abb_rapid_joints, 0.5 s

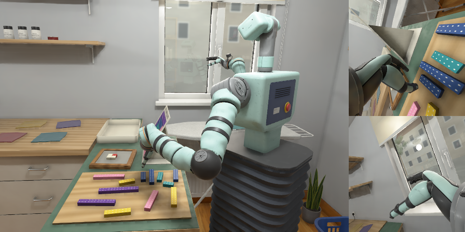R joints 39 28 8 129 44 -85 107, 515 -227 499, 74 64 -19, 66 -65 38, 81, tips 13 -10 103, 18 89 104, 3 90 105. L joints -29 48 19 123 87 -67 -36, 290 425 74, 25 22 -94, -66 75 0, 25, tips 13 -13 104, 13 -65 105, 6 -37 62. Torso joints 366. Base. Camera -496 944 551, 72 -64 -27, -66 -75 2
T_ROB_R: MoveAbsJ [39.3,28.4,8.5,129.4,43.8,-85.3,106.6], vmax, fine, tool0;
T_ROB_R: g_MoveTo 80.6;
T_ROB_R: Set_thumb [12.6,-10.3,103.3];
T_ROB_R: Set_index [17.8,89.0,104.3];
T_ROB_R: Set_middle [3.4,89.6,105.3];
T_ROB_L: MoveAbsJ [-29.2,47.9,19.2,122.6,87.2,-67.3,-36.3], vmax, fine, tool0;
T_ROB_L: g_MoveTo 25.0;
T_ROB_L: Set_thumb [12.7,-13.2,104.5];
T_ROB_L: Set_index [12.6,-65.1,105.2];
T_ROB_L: Set_middle [5.6,-36.5,62.4];
Set_torso [365.9];
Set_base [0.0,0.0,0.0];

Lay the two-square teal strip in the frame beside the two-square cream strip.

T_ROB_R: MoveAbsJ [39.5,28.5,8.4,129.3,43.8,-85.5,106.6], vmax, fine, tool0;
T_ROB_L: MoveAbsJ [-51.1,37.3,25.0,132.6,91.8,-63.0,-54.6], vmax, fine, tool0;
T_ROB_L: g_MoveTo 25.3;
T_ROB_L: Set_thumb [12.8,-12.9,104.5];
T_ROB_L: Set_index [12.7,-65.2,105.2];
T_ROB_L: Set_middle [5.6,-36.6,62.5];
Set_torso [365.0];
